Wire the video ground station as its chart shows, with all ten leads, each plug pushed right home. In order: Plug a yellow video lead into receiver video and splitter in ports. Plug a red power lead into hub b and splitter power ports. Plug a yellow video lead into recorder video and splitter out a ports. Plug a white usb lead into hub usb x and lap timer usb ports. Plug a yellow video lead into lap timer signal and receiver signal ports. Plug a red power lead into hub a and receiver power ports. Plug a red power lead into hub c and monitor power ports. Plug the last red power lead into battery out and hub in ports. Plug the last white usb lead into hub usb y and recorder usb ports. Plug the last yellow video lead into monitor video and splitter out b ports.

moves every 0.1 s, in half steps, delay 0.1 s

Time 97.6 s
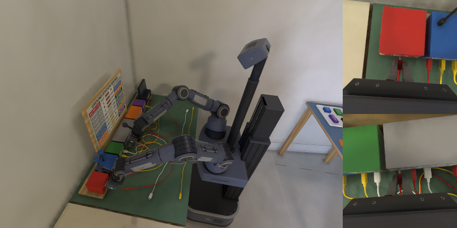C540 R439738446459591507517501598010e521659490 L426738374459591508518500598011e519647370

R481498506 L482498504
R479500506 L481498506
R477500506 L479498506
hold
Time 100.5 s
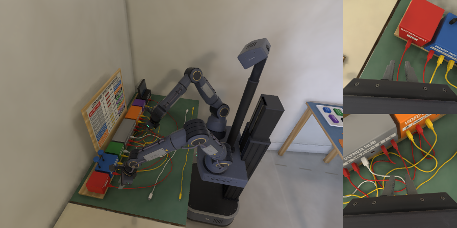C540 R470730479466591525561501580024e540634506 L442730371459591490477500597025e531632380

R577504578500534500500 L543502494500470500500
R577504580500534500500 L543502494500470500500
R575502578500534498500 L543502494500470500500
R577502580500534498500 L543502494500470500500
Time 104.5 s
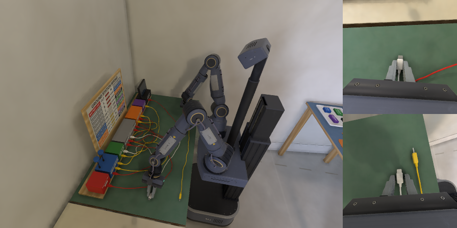C540 R543746553512591541596500473017e572623531 L481746365487591460405500532015e531629405

hold
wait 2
R499476494500494500500 L504480504500506500500
R493454489500486500500 L503460512500512500500
R481448486500476500500 L499448532500518500500
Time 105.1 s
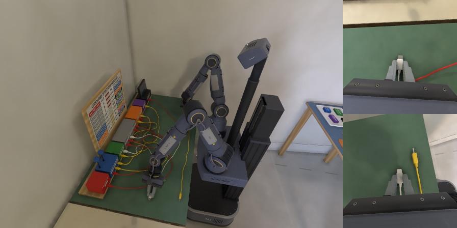C540 R542744552511591541597500475015e574622531 L481745366486591460406500533015e533627404

R461454488500468500500 L491450551500524500500
R447470491500464500500 L483468569500530500500
R442488494500464500500 L478486578500532500500
R438494496500462500500 L476494586500532500500
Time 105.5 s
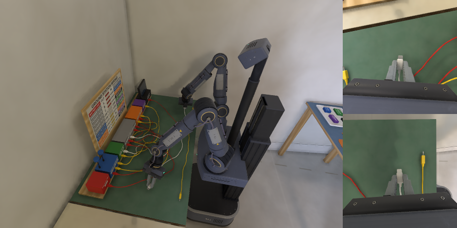C540 R535735550502591542600500497015e582621531 L479735376479591463413500549015e542622403

R438494494500462502500 L476494586502532500500
R438494494500464502500 L478494586502532500500
R438494494500464502500 L478494586500532500500
R438494492500462500500 L475494588500534500500
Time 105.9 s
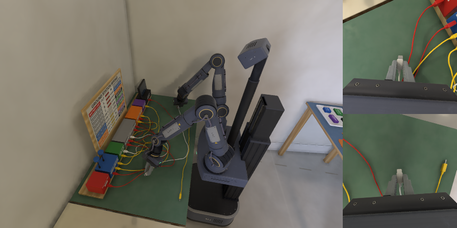C540 R521734549490591541597500525015e578621530 L474734395471591469428500569015e543622407

R438494492502462500500 L476494586502534500500
R438494492500464502500 L476492586502532502500
R440494492500464502500 L478494584500532502500
R440494494500464500500 L478494586500532500500
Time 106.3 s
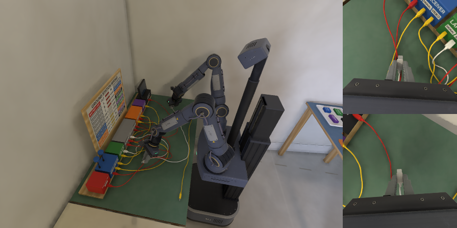C540 R506733547479591536586500551015e573623531 L468733414464591478447500585015e541623411

R438492492500464500500 L478494586500532500500
R440492492500464502500 L478494584502532500500
R439492490500462502500 L478494586502534500500
R441494490500462500500 L478494586502532500500
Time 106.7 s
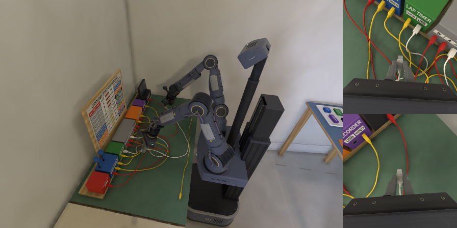C540 R493732546469591529569500573015e568625532 L462732434460591487470500595015e538625416

R438494492500462500500 L477494588500532500500
R440494492500464502500 L480492586500534500500
R441494490500464502500 L480494586502534500500
R441492490502462500500 L478496586502532502500
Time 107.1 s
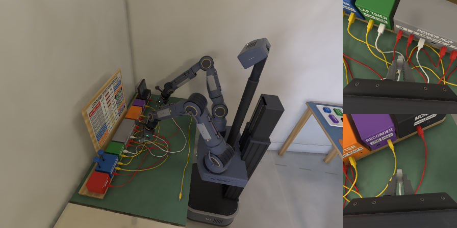C540 R479731544463591519546500589015e563628536 L457731453458591497494501600015e533629419

R440496492502464500500 L474500578500528502500
R444512495500472500500 L470514557500520500500
R448528499500482502500 L469528533502512500500
R460530500500490502500 L472530515
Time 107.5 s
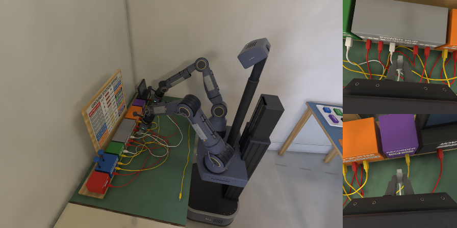C540 R466732542459591509521500598015e555635542 L451732470459591505515501599015e526635424

R474524501 L481522506
R488512501 L492510499
hold
R502498498
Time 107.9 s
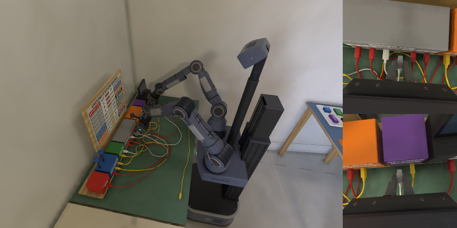C540 R459737543458591507517500599015e549640543 L447737472458591507517500599015e522639426

hold
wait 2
R502496498
hold
hold
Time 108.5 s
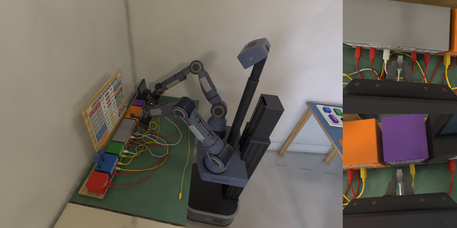C540 R459737543458591507517500599015e549640543 L447737472458591507517500599015e522639426

R502498498
hold
R502498498
R498498498 L498500498
R492498499 L492500499
R486500499 L486500499
